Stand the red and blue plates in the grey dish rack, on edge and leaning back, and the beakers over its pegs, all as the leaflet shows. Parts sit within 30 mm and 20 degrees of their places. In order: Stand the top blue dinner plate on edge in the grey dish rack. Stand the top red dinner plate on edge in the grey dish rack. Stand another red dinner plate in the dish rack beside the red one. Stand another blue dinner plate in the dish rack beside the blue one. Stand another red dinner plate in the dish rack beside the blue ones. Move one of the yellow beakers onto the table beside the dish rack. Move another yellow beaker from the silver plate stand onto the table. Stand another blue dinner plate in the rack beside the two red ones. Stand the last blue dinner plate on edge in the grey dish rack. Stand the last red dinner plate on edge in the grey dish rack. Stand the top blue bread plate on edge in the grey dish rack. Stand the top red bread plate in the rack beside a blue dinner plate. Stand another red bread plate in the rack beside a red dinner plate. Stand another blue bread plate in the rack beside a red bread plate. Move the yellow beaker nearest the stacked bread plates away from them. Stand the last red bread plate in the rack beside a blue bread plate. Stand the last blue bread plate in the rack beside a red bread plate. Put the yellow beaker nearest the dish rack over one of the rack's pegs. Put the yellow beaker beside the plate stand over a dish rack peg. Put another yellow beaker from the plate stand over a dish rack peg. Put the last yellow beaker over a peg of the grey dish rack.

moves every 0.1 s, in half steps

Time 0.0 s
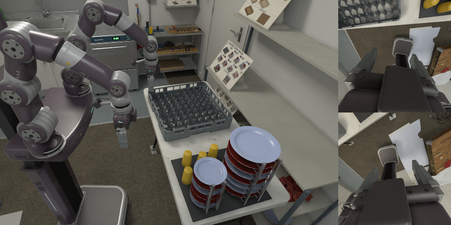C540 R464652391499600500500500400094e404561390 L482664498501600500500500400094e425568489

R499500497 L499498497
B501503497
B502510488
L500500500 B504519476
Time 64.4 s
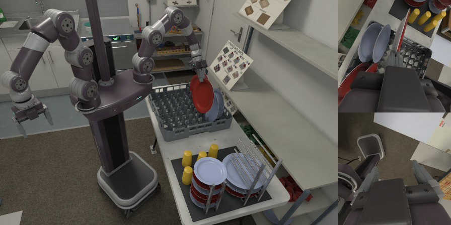C540 R369665410500600500430500428094e397572462 L561691556526581447414495449003e509591562

L494492542514516471500
L495516530511516476500
L495532518508512484500
L497524508504506491500
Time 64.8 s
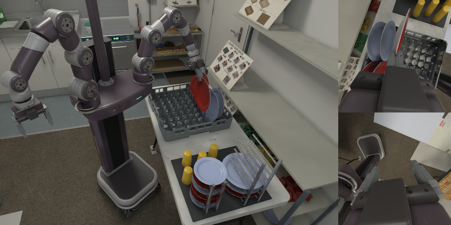C540 R369665410500600500430500428094e397572462 L561694561533580451410511458003e507592565

hold
L498498499
L497498498
hold
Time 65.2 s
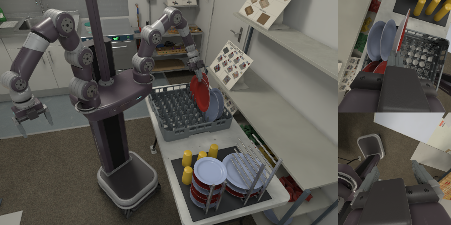C540 R369665410500600500430500428094e397572462 L560695562534580451410513458003e507593566

hold
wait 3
L501498496
hold
hold
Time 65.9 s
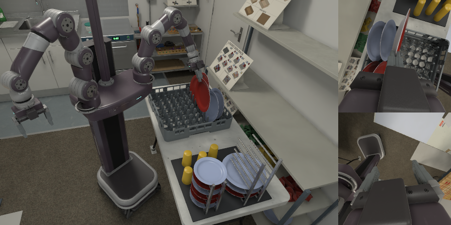C540 R369665410500600500430500428094e397572462 L561695561534580451410512458003e507593566

hold
L499524497499500502500
L501554496498498503500
L502570497498498503500
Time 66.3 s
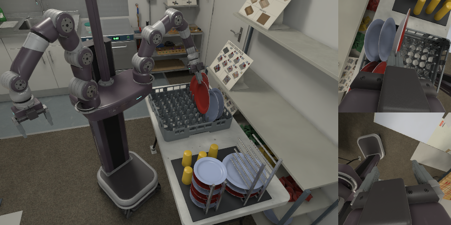C540 R369665410500600500430500428094e397572462 L561701561533580451410511458003e510597567

L504570501498498503500
L506562502498500506500
L506552502498500506500
L506538502498500506500
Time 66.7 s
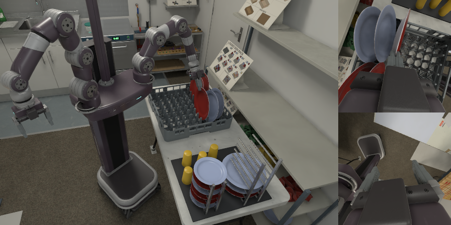C540 R369665410500600500430500428094e397572462 L562714561530581450410507458003e517607571

L504528501499500504519
hold
L498504499
hold
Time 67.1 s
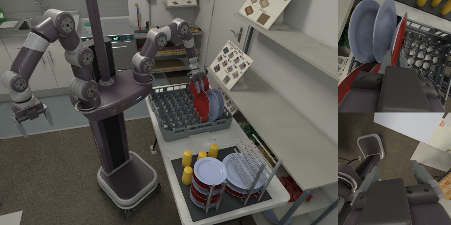C540 R369665410500600500430500428094e397572462 L563718562528582449410505458022e519610572

hold
L500498500
hold
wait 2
L491476513
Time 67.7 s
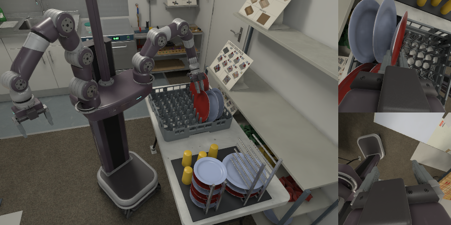C540 R369665410500600500430500428094e397572462 L563718562528582449410505458022e519610572

L485450523499500497500
L491430513496504488500
L506428487493508478510
L529446449493514478500
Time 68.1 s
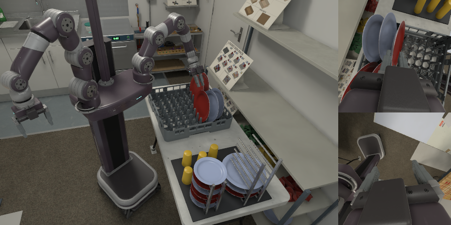C540 R369665410500600500430500428094e397572462 L562706564533578447409511460022e513603572

L545470417492516483518
L554488401492518490500
L555496402493518496508
L552504403494518501500
